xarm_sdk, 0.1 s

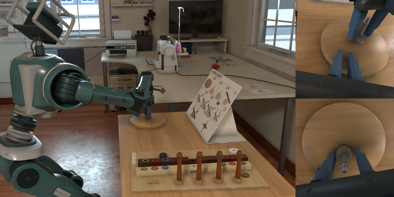R 556 -42 44, 1 -2 -100, -35 -94 1, 41. L 538 34 35, 51 -70 -51, -80 -59 1, 12. Base. Camera -391 -1362 625, 56 78 -29, 81 -59 -1
right.set_servo_cartesian([556.1, -41.8, 44.4, 179.2, -0.6, -20.4])
right.set_gripper_position(320)
left.set_servo_cartesian([538.0, 33.7, 35.3, 178.9, -59.5, -52.5])
left.set_gripper_position(91)
base.move(0.0, 0.0, 0.0)

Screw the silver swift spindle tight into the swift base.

right.set_servo_cartesian([556.7, -41.7, 43.6, 179.1, 0.0, 6.9])
left.set_servo_cartesian([537.4, 34.0, 30.3, 178.8, -58.8, -52.5])
